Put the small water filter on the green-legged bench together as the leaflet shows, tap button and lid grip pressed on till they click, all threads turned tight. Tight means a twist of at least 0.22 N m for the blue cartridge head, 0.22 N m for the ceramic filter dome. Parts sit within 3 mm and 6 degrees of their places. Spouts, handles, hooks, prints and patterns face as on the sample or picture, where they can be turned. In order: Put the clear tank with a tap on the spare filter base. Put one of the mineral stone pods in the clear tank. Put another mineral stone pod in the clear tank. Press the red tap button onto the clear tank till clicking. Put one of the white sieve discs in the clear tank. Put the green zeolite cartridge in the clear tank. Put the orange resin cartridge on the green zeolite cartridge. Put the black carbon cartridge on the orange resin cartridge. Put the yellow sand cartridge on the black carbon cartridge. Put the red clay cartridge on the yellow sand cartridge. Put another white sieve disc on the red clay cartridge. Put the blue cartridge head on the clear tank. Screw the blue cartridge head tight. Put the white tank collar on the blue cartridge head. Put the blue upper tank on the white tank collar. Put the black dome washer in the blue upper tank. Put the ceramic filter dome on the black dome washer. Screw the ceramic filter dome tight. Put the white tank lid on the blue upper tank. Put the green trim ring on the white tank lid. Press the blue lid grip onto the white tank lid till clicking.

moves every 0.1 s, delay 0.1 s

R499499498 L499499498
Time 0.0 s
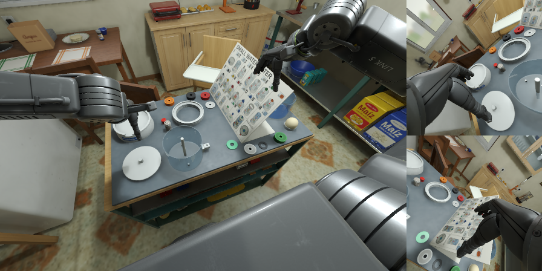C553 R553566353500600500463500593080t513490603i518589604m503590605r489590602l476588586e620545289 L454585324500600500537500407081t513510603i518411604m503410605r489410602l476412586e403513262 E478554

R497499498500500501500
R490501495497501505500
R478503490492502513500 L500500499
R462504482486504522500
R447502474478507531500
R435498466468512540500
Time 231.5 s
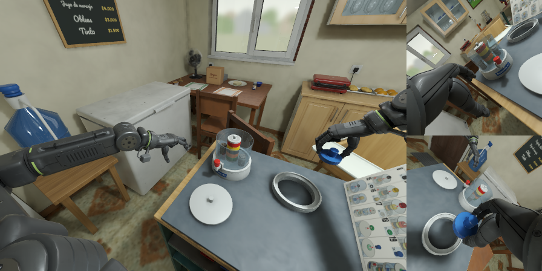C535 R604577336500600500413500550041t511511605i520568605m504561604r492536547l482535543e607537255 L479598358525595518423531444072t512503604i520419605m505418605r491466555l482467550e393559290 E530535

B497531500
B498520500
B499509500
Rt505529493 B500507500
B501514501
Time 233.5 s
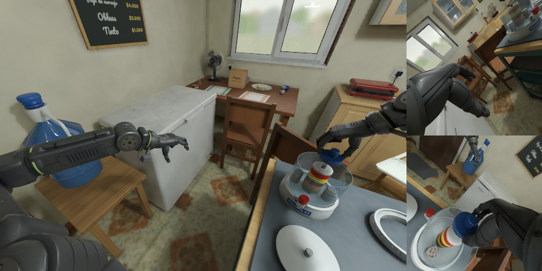C535 R605577335500600500413500550041t513511605i520568605m504561604r492536547l482535543e608537254 L480598357525595518423531444072t512503604i520419605m505418605r491466555l482467550e393559290 E530535

hold
hold
hold
hold
hold
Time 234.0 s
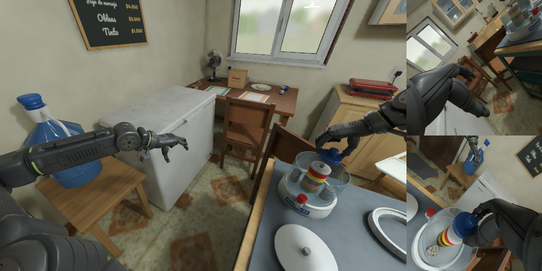C535 R604577336500600500413500550041t512511605i520568605m505562605r492536547l482535543e607537255 L479598358525595518423530444072t512503604i520419605m505418605r491466555l482467550e392559290 E530535

hold
hold
hold
R500506498
R501512498t505529493
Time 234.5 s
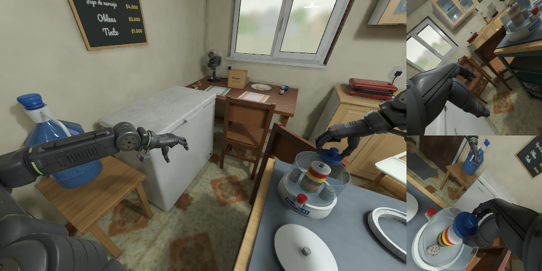C535 R604577336500600500413500550041t512511605i520568605m505562605r492536547l482535543e606537255 L479598358525595518423530444072t512503604i520419605m505418605r491466555l482467550e392559291 E530535

R502516498
R502514498
R501509498500501500500
R500504498
hold
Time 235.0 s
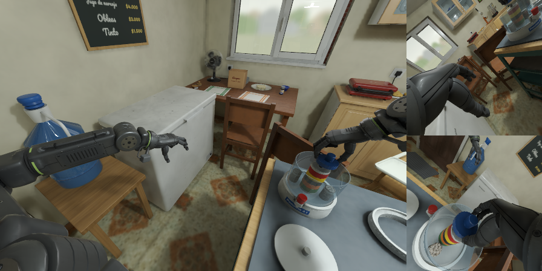C535 R604583336500600500414500550042t513511605i520568605m505561605r492536547l482535543e607540255 L479598358525595518423530444072t512503604i520419605m505418605r491466555l482467550e392559290 E530535

hold
hold
R502502503498500502500
R502506506497500504500e476503526
R502505507e473500524
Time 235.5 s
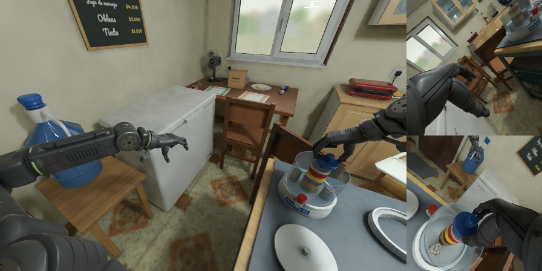C535 R604583337499600499414499551041t513511605i520568605m505561605r492536547l482535543e607540256 L479597358525595518423530444072t512503604i520419605m505418605r491466555l482467550e392559291 E530535

R502500504e482496513
hold
hold
hold
hold
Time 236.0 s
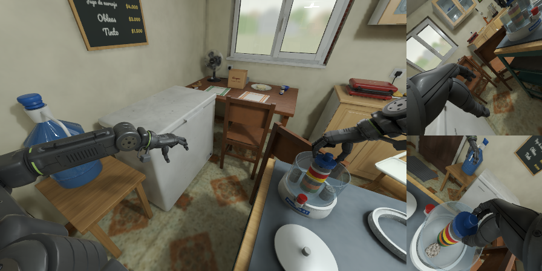C535 R605584338497600498414498551041t513511605i520568605m505561605r492536547l482535543e601539261 L479598358525595518423530444072t512503604i520419605m505418605r491466555l482467550e392559291 E530535

R500501499
R500504499
R500505499
R501506498
R501506498
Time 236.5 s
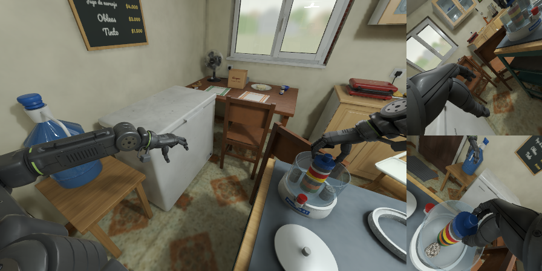C535 R605586338497600497414498551041t513511605i520568605m505561605r492536547l482535543e600540262 L479598358525595518423530444072t512503604i520419605m505418605r491466555l482467550e392559290 E530535

R501506498
hold
hold
Rt502529493i497478495m500495499
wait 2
R498500494501499498500t502528493i498479496m501496499
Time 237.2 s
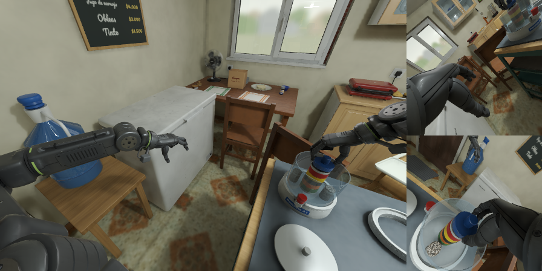C535 R605588339497600497414499551041t513511605i520569605m505561605r492536547l482535543e600542262 L479598358525595518423530444072t512503604i520419605m505418605r491466555l482467550e392559291 E530535

R495501489502503497500t501526494i498480496e521485477
R495502489502522497500t502525494m501497499e535480459
R497502490501544498500t505524495e539481449
R498502493501559499500t509524496e531480452
R497502495501564500500t512523496i498482497e515474465
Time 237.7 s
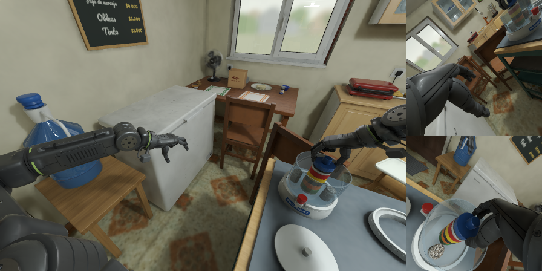C535 R605588336501600498428502569042t506511604i520568605m505563605r492536547l482535543e610535250 L479598357525595518423530444072t512503604i520419605m505418605r491466555l482467550e392559290 E530535

R495503497502565501500e491457484
R494504498501566501500e463440504
R495504497501564501500t512523496m500495500e452444516
R497504498500561500500t507523496i499485498m500492498e455463522
R497504500500561499500e467487524
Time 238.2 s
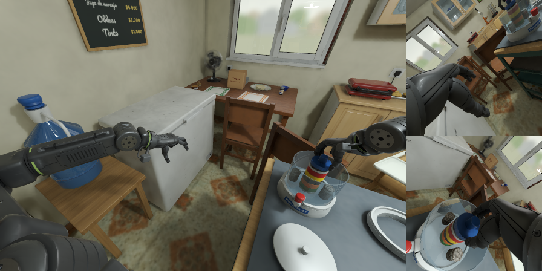C535 R604587337499600499517501598042t507511604i520568605m505563605r492536547l482535543e604516245 L479597358525595518423530444072t512503604i520419605m505418605r491466555l482467550e392559291 E530535

R497504501500564499500e478507528
R498504501500567499500e486523533
R498504501500568499500e483531538
R497504501500556499500
R497504501500534499500
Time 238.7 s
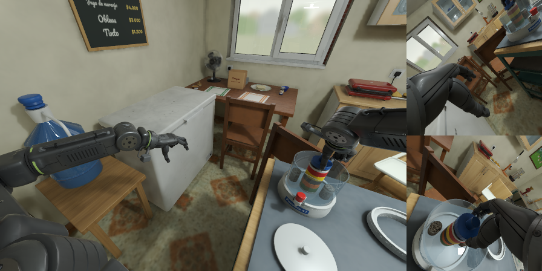C535 R605588336499600500591501542041t504511603i521568605m505563605r492536547l482535543e595517256 L479597358525595518423531444072t512503604i520419605m505418605r491466555l482467550e392559292 E530535

R497504501500515500500
hold
hold
hold
R498505502499499500500t505511499i499493499m500496499
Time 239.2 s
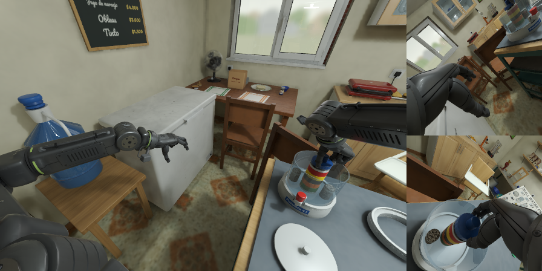C535 R604587336500600500599500513041t504511603i521568605m505563605r492536547l482535543e591521261 L479597358525595518423531444072t512503604i520419605m505418605r491466555l482467550e392559292 E530535

R498505503499498500500t501500500i500500501m500499500
R498505503499497500500t500499500i500501500m500501500
R498505503500493501500t501498500i500501500m500501500
R498502501500476501500t501498500i500502500m501501500e520501486
R498500499500456501500t501498500i500503500m501500500
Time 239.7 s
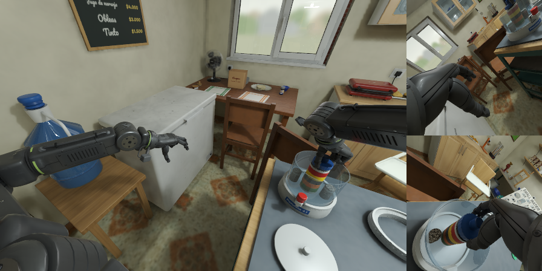C535 R604589337500600499599500516047t503509603i521569605m504568605r492536547l482535543e591521261 L479598358525595518423530444072t512503604i520419605m505418605r491466555l482467550e392559291 E530535

R498499498501442501500t505493501i500508500m501506500r500500502l500499503e548510463
R499499498501436501500t509492501i499506500m501507500r500499503
R500499499501435501500t508495501i499503500m501507500r500498506l500499505
R501499499501435501500t505500501m501503500
R501499499501436501500i500499500m500499500r500500503
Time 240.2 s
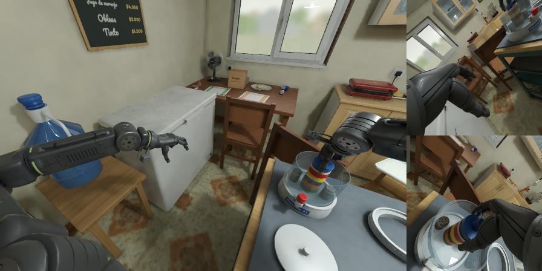C535 R603589337500600498556502583063t510501604i520576605m505577605r492535550l482534546e609525247 L479597358525595518423531444072t512503604i520419605m505418605r491466555l482467550e392559291 E530535

R502499499502436501500t501502500r500500502l500500501
R503499499502435501500l500500501
R503499499501435501500r500499502l501499502e500540515
R501500499501435502500
R499500499501438502500e474522541
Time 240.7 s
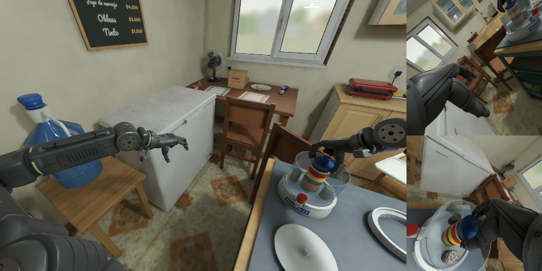C535 R604589337501600498454502589060t512503604i520576605m505576605r492534555l482533549e616544245 L479597358525595518423530444072t512503604i520419605m505418605r491466555l482467550e392559291 E530535

R498500498502456502500
R498499498502477501500
hold
R500499497500498500500
hold
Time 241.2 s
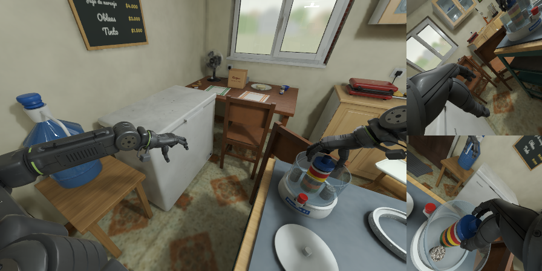C535 R603588336500600500418500557060t512503604i520576605m505576605r492533555l482533550e611547253 L479597358525595518423530444072t512503604i520419605m505418605r491466555l482467550e392559290 E530535

hold
R500499499500501499500t500504500i500497500m500497500
R501498498500502499500t500506500i500495500m500495500
R501497497500502499500i500495500m500495500
R501497497500506499500t501500500i500495500m500495500
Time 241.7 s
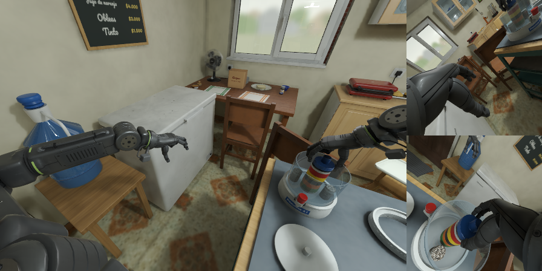C535 R604588336500600500418500557056t512505604i520573605m505573605r492533555l482533550e611547253 L479597358525595518423530444072t512503604i520419605m505418605r491466555l482467550e392559290 E530535

R500498498500524499500t500499500i500495500m500495500
R500499498500544500500i500495500m500495500
R500500497501558500500i500495500m500501500e518471466
R500500497502564500500t501505500i500498500m500499500
R499500497502565500500t502515500i499494500m500494499r500501498l500500499
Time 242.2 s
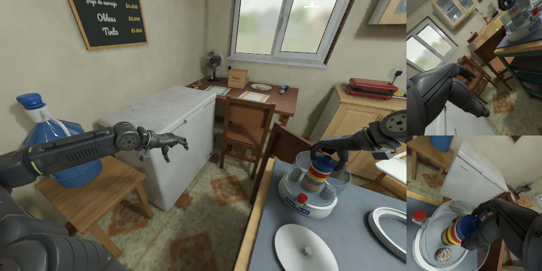C535 R604588336502600498459502591051t512504604i521567605m505569605r492533555l482533550e617538242 L479597358525595518423530444072t512503604i520419605m505418605r491466555l482467550e392559290 E530535

R499501497502565500500t503524498i498490499m500489498r500500497l500500498e485458501
R500501498502565500500t502525497i498487498m500487497l501500498
R501500499502565500500i498486498m500486497r500500498l501500498
R502500499502566499500t503521497r500500498l501500498e463478532
R501500498501566498500r500500498l500500498
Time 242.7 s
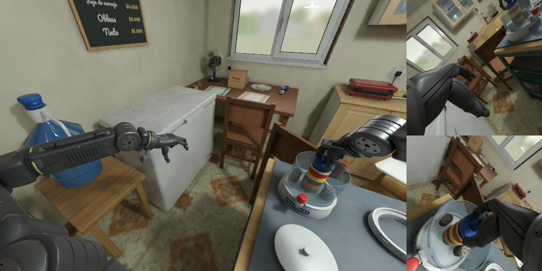C535 R604589336500600499544501590046t511509605i521567606m505569605r492533552l483533548e611525244 L479598358525595518423530444072t512503604i520419605m505418605r491466555l482467550e392559291 E530535

R501500498500567498500r500500498l500500498
R500500497500563498500e459506541
R499500497500544499500t502522496r500500498l500500498
R499500497500523499500
hold
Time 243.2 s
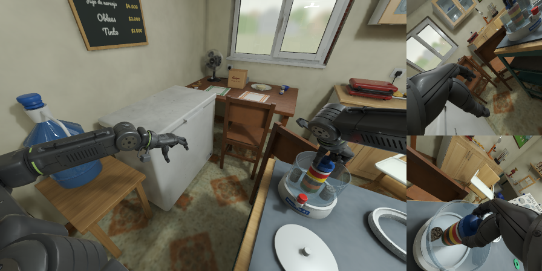C535 R604589336500600500598500519046t513509605i521567606m505569605r492533550l483533545e595523259 L479598358525595518423530444072t512503604i520419605m505418605r491466555l482467550e392559290 E530535

Rr499501499l500501499
hold
Rt501516498i498490498m500490497
R499500497500499500500t500506500i499497500m500496500r501500500
R499499497500498500500t500499500i500501500m500501500r501499501l500499500
R499498496500497500500i500501500m500501500
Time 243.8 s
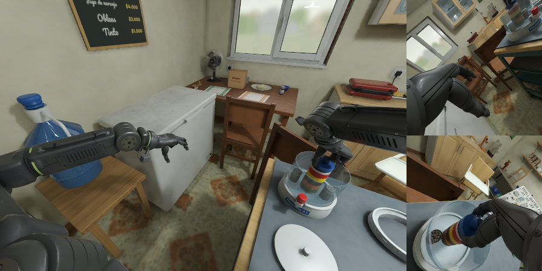C535 R604589336500600500599500512047t513509604i521568605m505569605r492534548l482534544e593523260 L479598358525595518423530444072t512503604i520419605m505418605r491466555l482467550e392559290 E530535

R499498496500494500500t500498500i500501500m500501500
R499498497500476500500t500497500i500501500m500501500
R500498498500456500500t500494500i499505500m500504500r500500501l500500501
R500498498500442500500i499506500m500505500r499500503l500500503
R500499498500437500500t499497500m500504499l500500505
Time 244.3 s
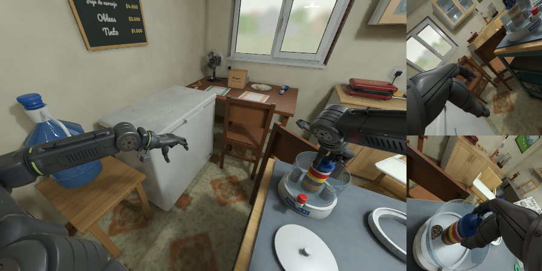C535 R604588336500600500593500538055t513505605i521572606m505574606r492533549l482533544e599522255 L479598358525595518423530444072t512503604i520419605m505418605r491466555l482467550e392559290 E530535

R500499498500435500500i499501500m500501500
R500499498500434501500m500499500r500501503
R501499499500435501500t500501500r500501503l501500502
R502498499501435501500
R503499499501435501500r500500502
